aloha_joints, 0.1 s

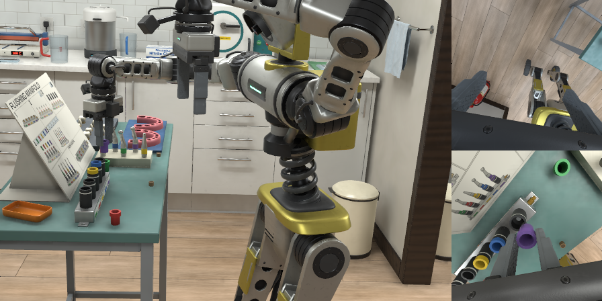R joints 69 65 -64 103 -97 98 84, 428 -337 134, -1 0 -100, -75 -66 0, 26. L joints -13 130 43 105 135 -99 40, 338 272 389, 0 0 -100, 0 -100 0, 110. Torso joints 472. Base. Camera 595 1270 626, -30 -91 -30, -95 30 5
[-0.234, 2.272, 0.752, 1.841, 2.351, -1.729, 0.691, 1.00, 1.206, 1.141, -1.120, 1.795, -1.685, 1.719, 1.461, 0.24, 0.472, 0.000, 0.000, 0.000]

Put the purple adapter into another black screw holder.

[-0.233, 2.272, 0.752, 1.842, 2.352, -1.729, 0.692, 1.00, 1.205, 1.095, -1.128, 1.746, -1.713, 1.710, 1.453, 0.00, 0.472, 0.000, 0.000, 0.000]
